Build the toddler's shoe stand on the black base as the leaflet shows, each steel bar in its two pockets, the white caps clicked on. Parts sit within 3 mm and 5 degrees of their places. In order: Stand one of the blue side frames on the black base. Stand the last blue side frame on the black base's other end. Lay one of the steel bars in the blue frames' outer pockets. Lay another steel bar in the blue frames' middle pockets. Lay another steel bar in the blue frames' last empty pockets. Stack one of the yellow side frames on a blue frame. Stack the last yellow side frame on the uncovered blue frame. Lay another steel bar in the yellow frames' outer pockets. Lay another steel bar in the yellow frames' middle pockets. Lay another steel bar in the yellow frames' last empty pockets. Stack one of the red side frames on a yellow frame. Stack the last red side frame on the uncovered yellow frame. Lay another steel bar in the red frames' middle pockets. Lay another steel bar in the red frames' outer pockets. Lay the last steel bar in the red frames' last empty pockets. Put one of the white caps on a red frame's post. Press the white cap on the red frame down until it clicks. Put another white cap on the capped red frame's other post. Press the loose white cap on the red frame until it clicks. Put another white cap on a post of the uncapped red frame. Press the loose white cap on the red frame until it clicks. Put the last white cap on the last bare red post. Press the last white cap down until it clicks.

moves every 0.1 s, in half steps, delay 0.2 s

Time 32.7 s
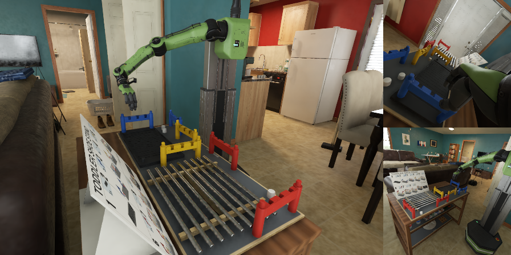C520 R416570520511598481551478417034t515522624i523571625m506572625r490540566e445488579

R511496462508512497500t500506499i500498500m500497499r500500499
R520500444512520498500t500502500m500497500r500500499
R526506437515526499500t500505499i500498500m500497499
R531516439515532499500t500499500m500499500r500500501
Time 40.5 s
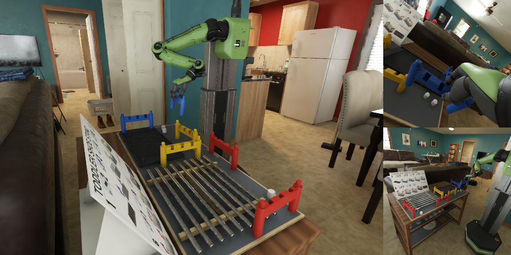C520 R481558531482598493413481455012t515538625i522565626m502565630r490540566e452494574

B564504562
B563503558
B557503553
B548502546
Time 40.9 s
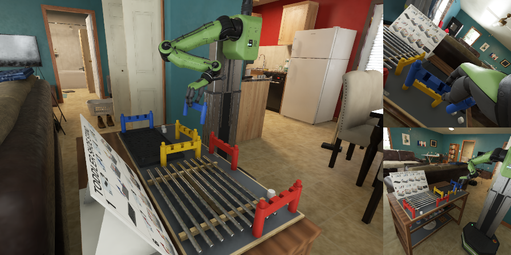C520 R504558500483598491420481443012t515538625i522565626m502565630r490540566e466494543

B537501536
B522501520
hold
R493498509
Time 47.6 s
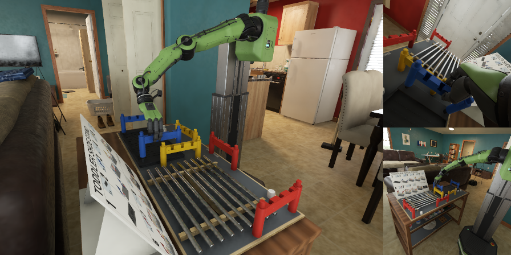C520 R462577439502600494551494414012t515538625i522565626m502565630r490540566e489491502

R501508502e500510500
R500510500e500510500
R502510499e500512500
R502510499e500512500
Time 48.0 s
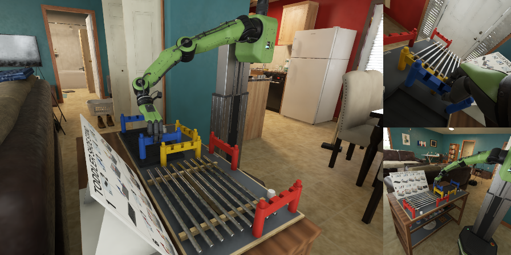C520 R462580440502600494551494414012t515538625i522565626m502565630r490540566e489494502

R500508500e500510500
R500508500e500510500
R500508500e500510500
R500508500e500510500
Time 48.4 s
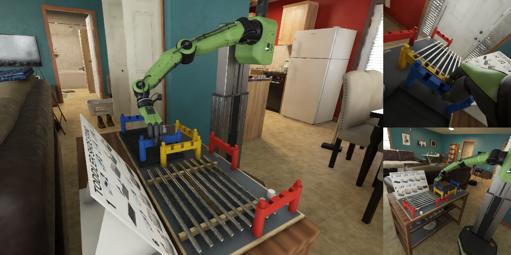C520 R462582439502600494551494414012t515538625i522565626m502565630r490540566e489496502

R500508500e500508500
R500506500e500506500
R501504502
R501504502
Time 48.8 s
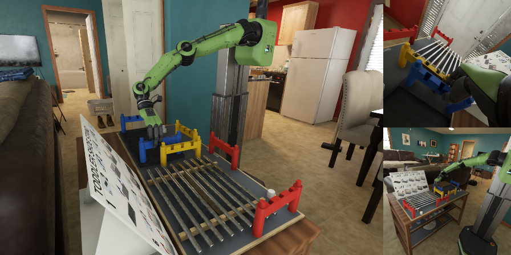C520 R462584439502600494551494414012t515538625i522565626m502565630r490540566e489498502

R500504500
hold
hold
hold
R500504500t499504498i500494498m500494498
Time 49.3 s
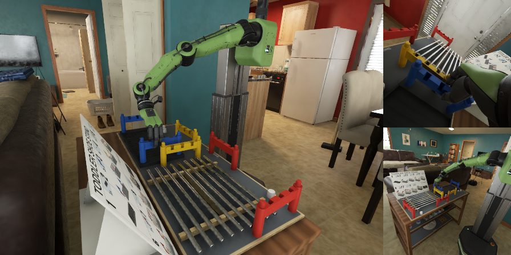C520 R462584439502600494551494414012t515538625i522566626m502565630r490540566e489498502

Rt499500500i500499500m500499500
Rt500499500i500502500m500502500
Rt500499500i500503500m500503500
Rt500498500i499504500m499504500
Rt500491499i500507499m500506498
Rt500486499i501510499m502508497
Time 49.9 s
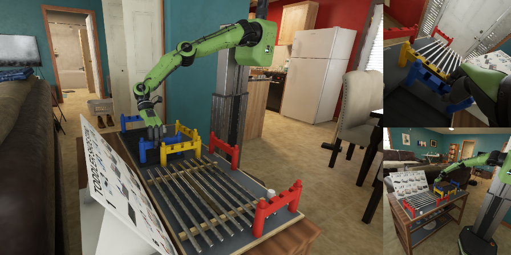C520 R462584439502600494551494414017t515535626i522568626m502567630r490540566e489498502

Rt500489499i502506499m503504496
Ri502500500m503500498
Rm502498499
hold
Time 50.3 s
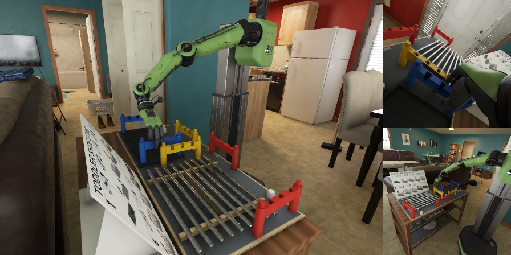C520 R462584439502600494551494414037t515523625i523576625m504574626r490540566e489498502

Ri500497500m501499499
hold
Ri500498500
R499490498503500497500
R499470498505500492500
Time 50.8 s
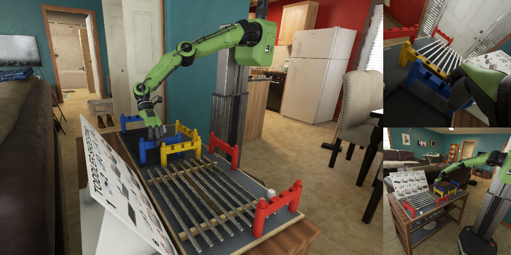C520 R462584440502600494551494414035t515522624i524572626m506571625r490540566e489498502

R508450488508500486500
R526440473508498482500
R551446453508498482500
R571466439507498485500
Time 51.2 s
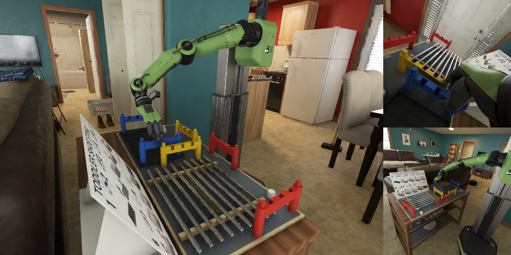C520 R463577438508600498551494414034t515522624i524572626m506571625r490540566e489496500

R588484431504500488500
R593500434498502490500
R594516437493506494500
R595532446490512497500
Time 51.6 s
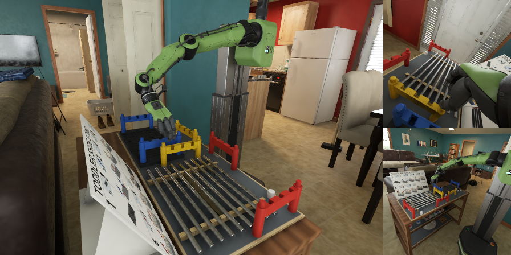C520 R480572424519598501550491414034t515522624i524572626m506571625r490540566e492490492

R594546454487516499500
R594554461483518500500
R596552466479520501500
R602548471479522501500
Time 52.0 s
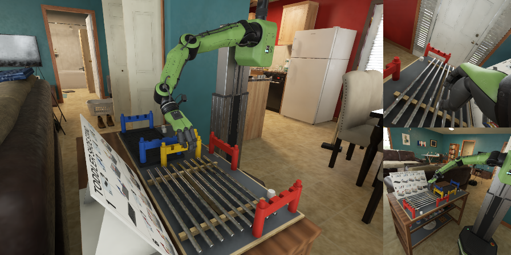C520 R500580413520598491542483411034t515522624i524572626m506571625r490540566e492493493

R607538473480522503500
R610528474482522503500
R611516472482522503500
R612510467484522504500
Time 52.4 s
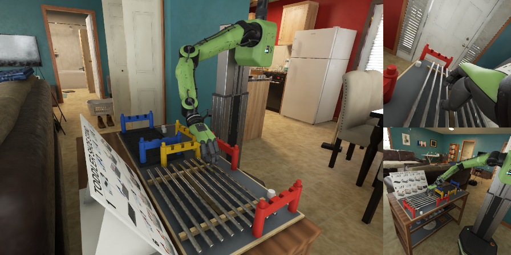C520 R518587408516596476530472409034t515522624i524572626m506571625r490540566e493502497

R613510465487522505500
R612512463491522505500
R612514463498520505500
R613514465506518504500
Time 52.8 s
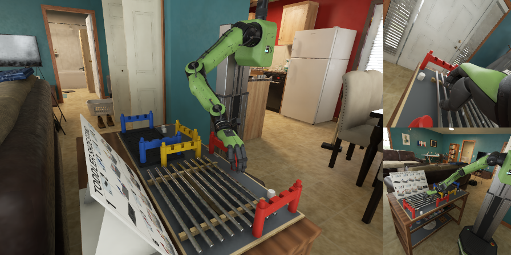C520 R543590400508593464515463408034t515522624i524572626m506571625r490540566e507524500

R614514473512516504500
R616512480518512504500
R617506487523510504500
R618498495527510503500
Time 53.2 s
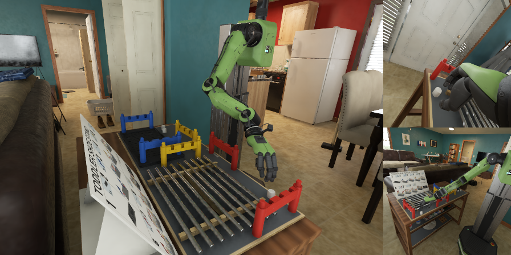C520 R563593394502595469506469405034t515522624i524572626m506571625r490540566e524536497

R613492501530508502500
R605492506532506501500
R588492508528504500500
R567492507521502499500
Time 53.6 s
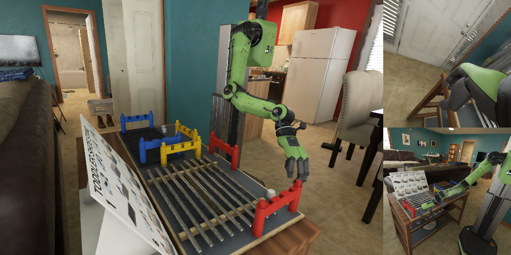C520 R587593394499599488500488401034t515522624i524572626m506571625r490540566e548541490

R540496504513502500500
R518498502
hold
R500500500500500500500
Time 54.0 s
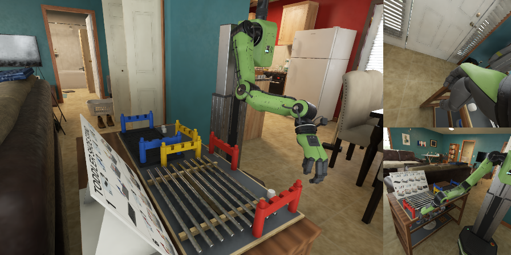C520 R599591395500600502498502400034t515522624i524572626m506571625r490540566e563538484

hold
B502500499
B508500494
B518500487
B528499478
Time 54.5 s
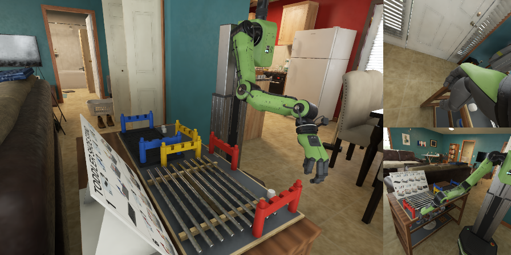C520 R599591395500600502499502400034t515522624i524572626m506571625r490540566e564538483

R500504496 B537499467
B545498460
B553497455
B560496451
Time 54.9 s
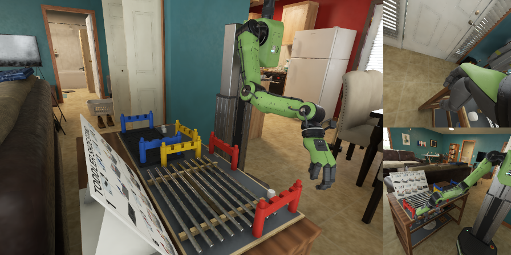C520 R598591383500600502493502400034t515522624i524572626m506571625r490540566e567538473

B565495450
B570495449
B573495449
R498500501 B574495450
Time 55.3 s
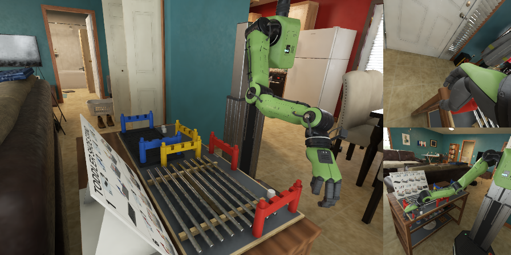C520 R588591365500600502481502402034t515522624i524572626m506571625r490540566e569538460

R498500501 B574494450
B573495451
B571495456
B568496459
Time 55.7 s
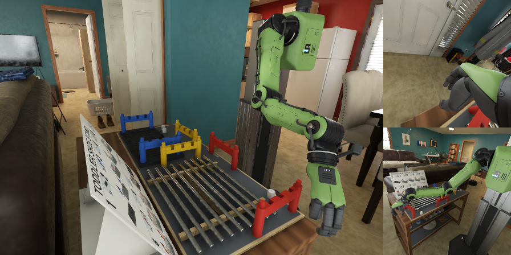C520 R572592339500600502465502406034t515522624i524572626m506571625r490540566e568538435

B562496461
B556496466
R499498503 B549497471
B541497478
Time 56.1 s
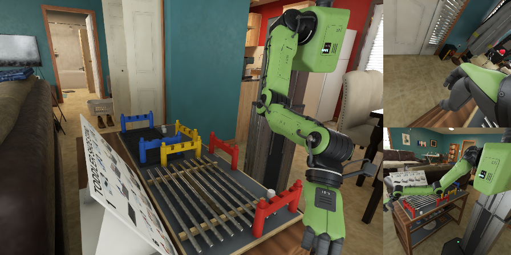C520 R561592323500600502455502410034t515522624i524572626m506571625r490540566e567538420

R503498501 B531498483
B522498489
B512498497
R501496502 B505498497
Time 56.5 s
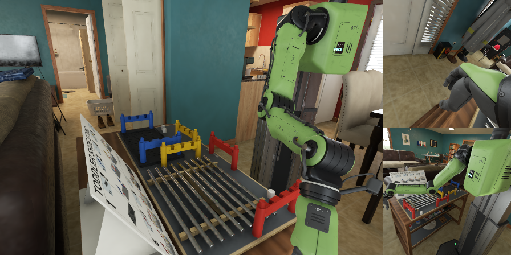C520 R551592311501600502449502414034t515522624i524572626m506571625r490540566e565538406

B500498488
B499498472
R497500503 B499498454
B500498441
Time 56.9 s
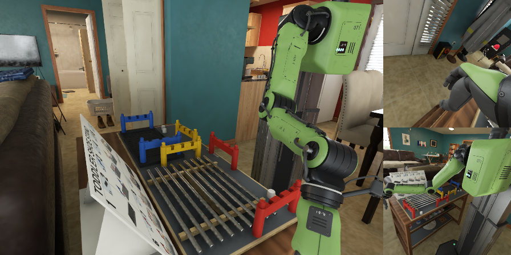C520 R550591311501600502448502415034t515522624i524572626m506571625r490540566e565538405

R496500501 B500498432
B500498427
B500498423
R501500502 B500498422
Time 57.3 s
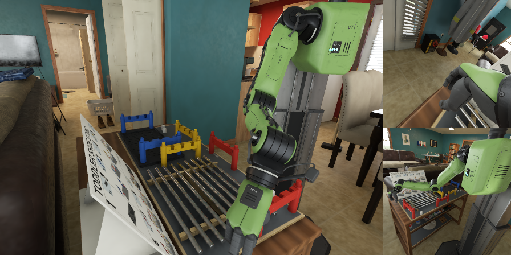C520 R518591330501600502432502427034t515522624i524572626m506571625r490540566e551538420

B500498424
B499498429
B499498437
B499498448
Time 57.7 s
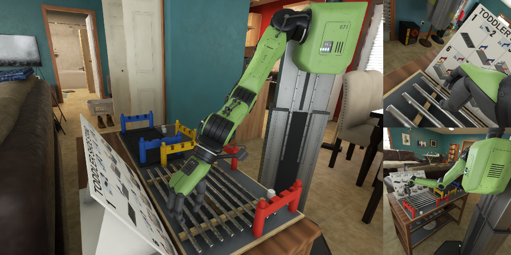C520 R490592357501600501418502443034t515522624i524572626m506571625r490540566e541538438

B499498462
R501500497 B499498477
hold
R501498497
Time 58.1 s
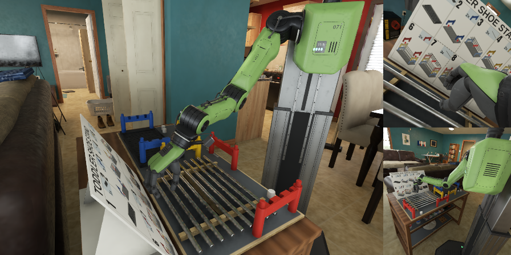C520 R477592375501600501412502453034t515522624i524572626m506571625r490540566e538538448

R501498497
hold
hold
hold
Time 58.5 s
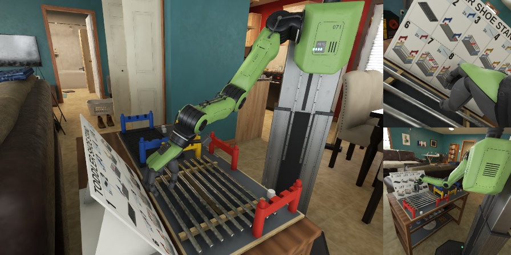C520 R477591374501600501412502453034t515522624i524572626m506571625r490540566e538538448

Rt500505500i500494500m500495500 B500500500
hold
Rt500505500i500494500m500495500
Rt500504500i500496500m500496500
Rt500502500i500498500m500499500
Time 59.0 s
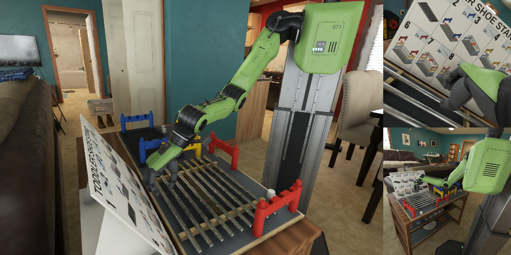C520 R477591374502600501412502453026t515526624i524566626m506567625r490540566e538538448

Rt501508498i499495499m500496499r500500498
R503500497t501500500i500499500m500499500r500500499
R513500489501498497500t500504499i500498499m500498499
R520500486501496497500t500498501i501502500m500500501r500500501
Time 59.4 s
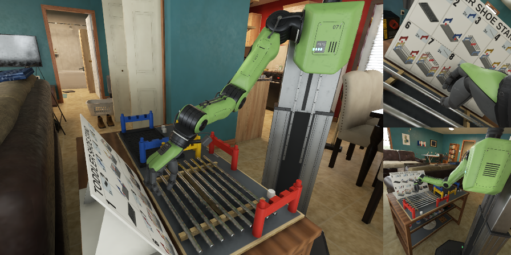C520 R477591374501600501412502453016t515532624i523562625m506563625r490540565e538538448

R517504489501496497500
R508514497
R500526500501500497500
R499534498502500495500
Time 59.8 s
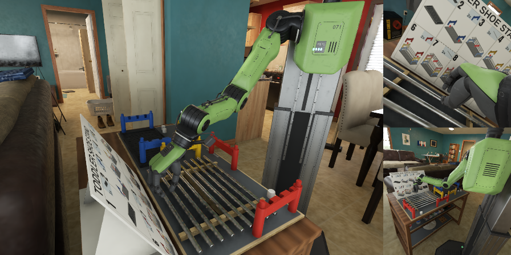C520 R480592372503600502413503451017t515531624i524563625m506563625r490540566e539538447

R499534498
R499528498501500497500
R501522502501500497500
R500512500
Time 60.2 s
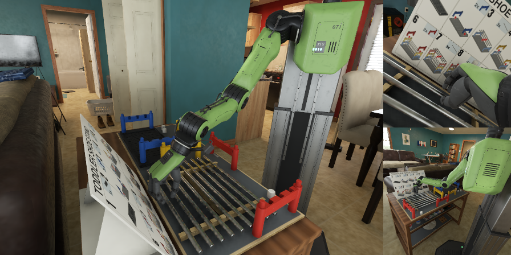C520 R480599372506600503413506451018t515530624i524563625m506563626r490540566e539537444

hold
hold
R500500500
hold
